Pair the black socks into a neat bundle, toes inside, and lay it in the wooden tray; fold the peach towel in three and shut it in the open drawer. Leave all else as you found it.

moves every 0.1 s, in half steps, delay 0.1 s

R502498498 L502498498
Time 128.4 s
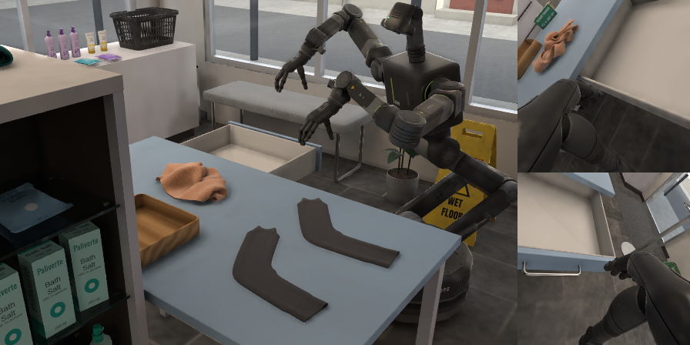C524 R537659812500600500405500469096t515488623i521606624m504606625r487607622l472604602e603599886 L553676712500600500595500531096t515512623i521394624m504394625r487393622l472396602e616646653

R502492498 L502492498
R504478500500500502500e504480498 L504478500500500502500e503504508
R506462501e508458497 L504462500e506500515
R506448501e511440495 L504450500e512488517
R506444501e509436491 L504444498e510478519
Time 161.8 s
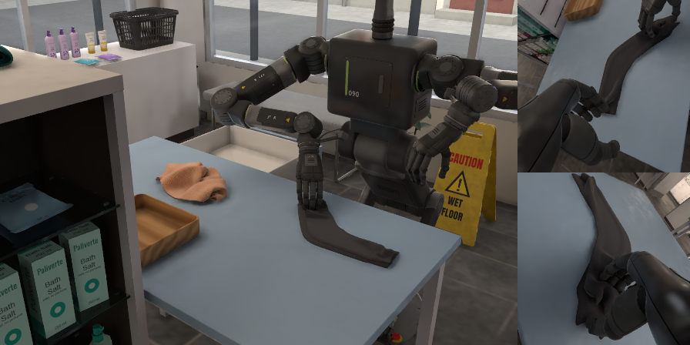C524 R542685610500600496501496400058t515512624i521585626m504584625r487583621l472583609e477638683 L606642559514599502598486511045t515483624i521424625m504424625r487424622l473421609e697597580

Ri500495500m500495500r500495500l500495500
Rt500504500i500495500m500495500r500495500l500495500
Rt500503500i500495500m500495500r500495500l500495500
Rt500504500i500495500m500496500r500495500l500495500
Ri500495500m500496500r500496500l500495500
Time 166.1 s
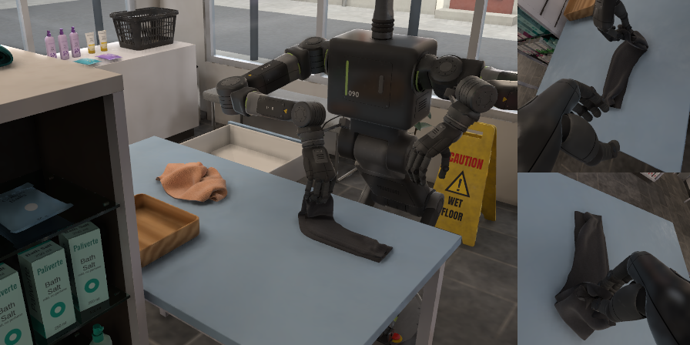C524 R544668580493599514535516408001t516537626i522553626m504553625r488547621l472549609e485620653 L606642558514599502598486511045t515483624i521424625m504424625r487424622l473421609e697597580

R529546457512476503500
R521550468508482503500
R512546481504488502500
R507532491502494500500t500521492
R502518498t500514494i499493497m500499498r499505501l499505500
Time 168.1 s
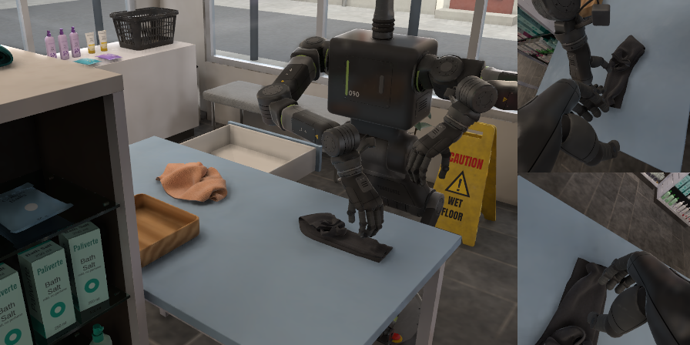C524 R567673552490599512567516428044t515517624i521576625m504576625r488577622l472579609e514619629 L606642558514599502598486511045t515483624i521424625m504424625r487424622l473421609e697598579

R539498476489480491500e540506486
R526498485493486493500e529500489
R511496493494494495500
hold
hold
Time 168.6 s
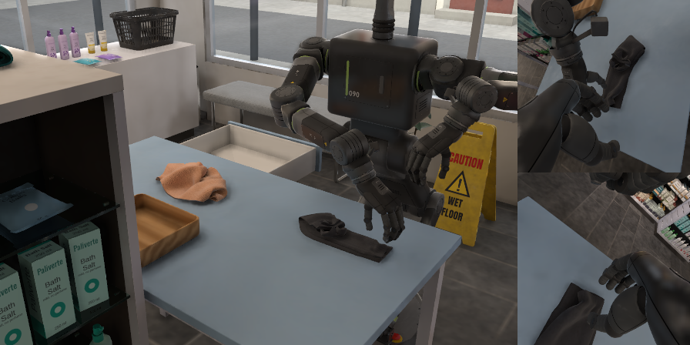C524 R576673546496600503579505439044t515517624i521577625m504576625r488577622l472579609e522619626 L606642558514599502598486511045t515483624i521424625m504424625r487424622l473421609e697598579

R500508504
R502516504500502500500
R502530504500504500500
R502538504
R502542504500504500500
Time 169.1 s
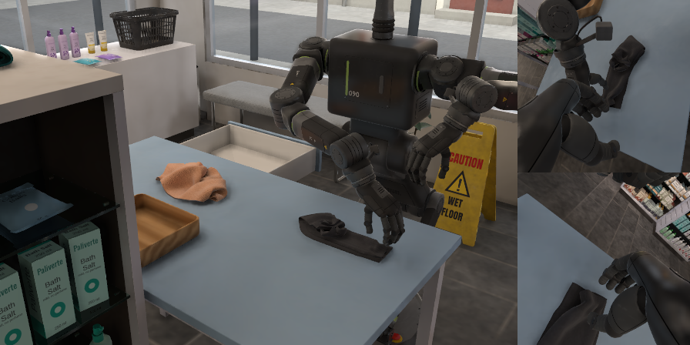C524 R577676546497600503578504438044t515517624i521577625m504576625r488577622l472579609e522621627 L606642558514599502598486511045t515483624i521424625m504424625r487424622l473421609e697598579

R502538502
R502528502498502500500
R500518504
R498508504
hold
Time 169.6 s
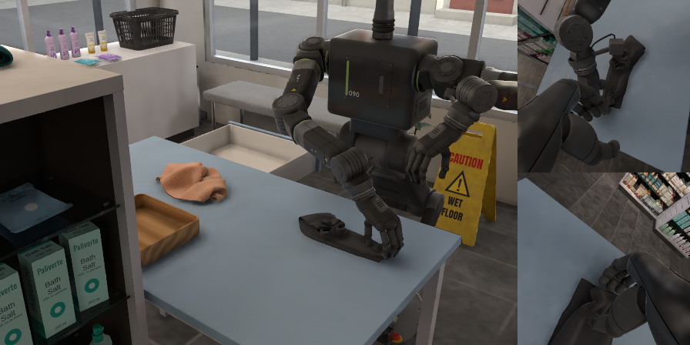C524 R577685546497600502577504436044t515517624i521577625m504576625r488577622l472579609e524626628 L606642558514599502598486511045t515483624i521424625m504424625r487424622l473421609e697598579

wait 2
R498500502
R498502502
Rt500506500i500496500m500495500r500495500l500496500
R500502502
R500504502i500496500m500495500r500495500l500496500
Rt500505500i500496500m500495500r500495500l500496500
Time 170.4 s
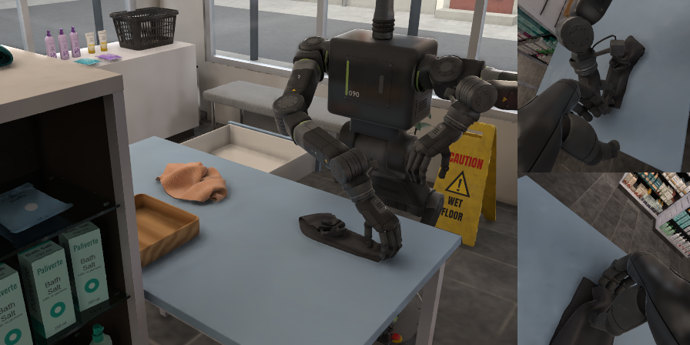C524 R577685546497600502577504436037t515520624i521573625m504572625r488573622l472575609e524626628 L606642558514599502598486511045t515483624i521424625m504424625r487424622l473421609e697598579

Ri500496500m500495500r500495500l500495500
Rt500505500i500496500m500495500r500495500l500495500
Rt500506500i500496500m500495500r500495500l500495500
Ri500496500m500495500r500495500l500495500
Rt500507500i500496501m500495500r500495500l500494500
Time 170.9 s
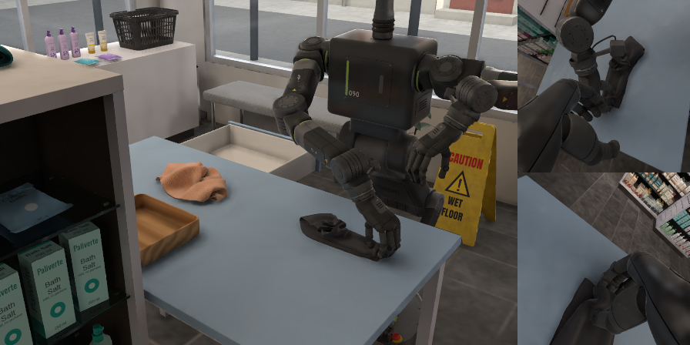C524 R577685546497600502577504436028t515523625i521567625m504565626r488565622l472568609e525626628 L606642558514599502598486511045t515483624i521424625m504424625r487424622l473421609e697598579

Rt500507499i500496500m500494499r500495500l500494500
R498504502t500502500i500495500m500494500r500495500l501494500
Ri500493500m500495500r500495500l501494500
R500502502m500495500r500495500l500494500
Ri500494500m500494500r500495500l500494500
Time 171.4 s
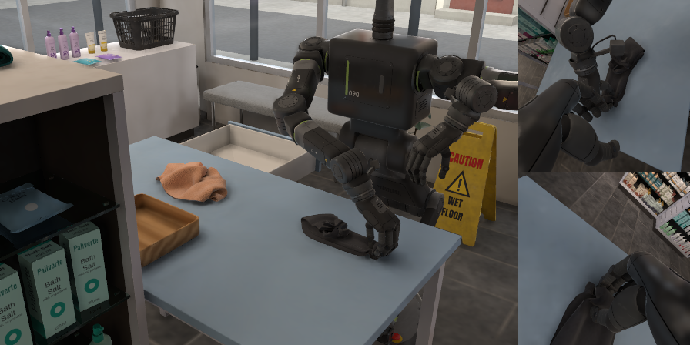C524 R577685546497600502577504436017t515526625i521560626m504557626r488557622l473559610e525626628 L606642558514599502598486511045t515483624i521424625m504424625r487424622l473421609e697598579

R498504502i500493500m500494500r500495500l500494500
Ri500493499m500494499r500494500l500494500
Ri500492498m500493499r500494500l500495500
Rt501508499i500496499m500498499r500495500
Rt501515497i500495498m500498498
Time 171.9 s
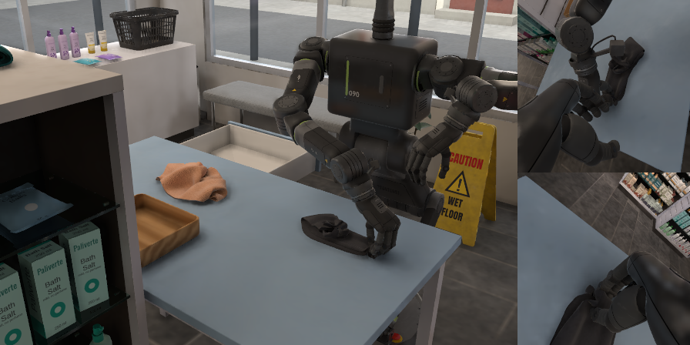C524 R577685546497600502577504436009t515525625i521550625m504549626r488549622l472550610e525626628 L606642558514599502598486511045t515483624i521424625m504424625r487424622l473421609e697598579

Rt502522494i499492497m500496497
Rt502521494i499491497m500495498
hold
Rt502519494i499491496m501495498
Ri499491496m501494498
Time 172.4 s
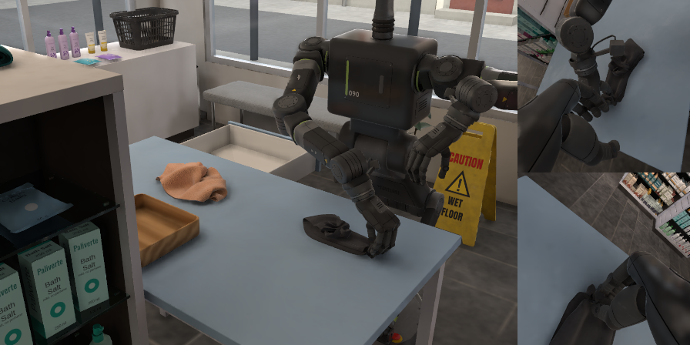C524 R577685546497600502577504436002t515532624i521548625m503548625r488547622l472549610e525626628 L606642558514599502598486511045t515483624i521424625m504424625r487424622l473421609e697598579

hold
hold
R495488506
R489476513498500498500t502520494
R475454526496502496500i500490496
R462438538495504493500
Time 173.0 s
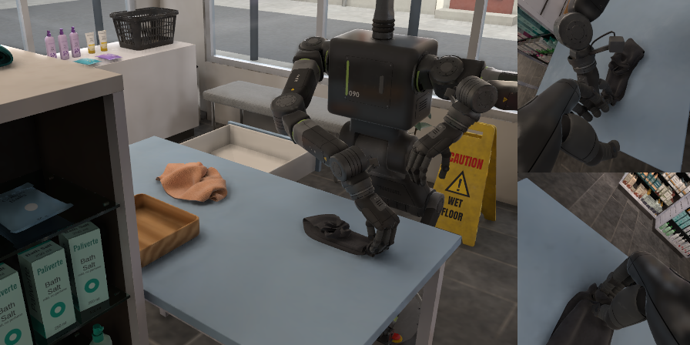C524 R577684547497600502577504436001t515532624i520548625m504548626r488547622l472549610e522625628 L606642558514599502598486511045t515483624i521424625m504424625r487424622l473421609e697598579

R448434551493506491500m501494497
R437444560493506491500t502519494i498489495e402486556
R432460569493506489500t502520494e402494568
R430472573491506489500
R428492577489508487500
